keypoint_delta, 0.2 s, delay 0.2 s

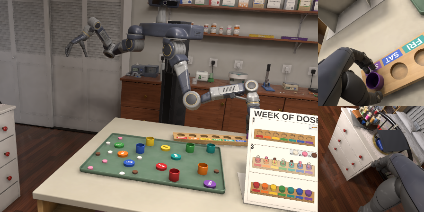R -523 189 1759, 0 100 0, -94 0 -35, 96, tips 15 -12 123, 21 106 124, 4 106 125, -13 107 122, -28 104 102. L 474 449 1195, 0 100 0, -8 0 100, 47, tips 15 -15 124, 24 -77 126, 6 -77 125, -10 -41 59, -21 -40 53. Base. Camera 1290, 2 27 96, 100 -7 0

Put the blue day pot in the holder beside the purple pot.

R500500500t500500500i500500500r500500500 L495487498499501504500501495t500500500i500499500m500499500r500501505l500500503 B500500500
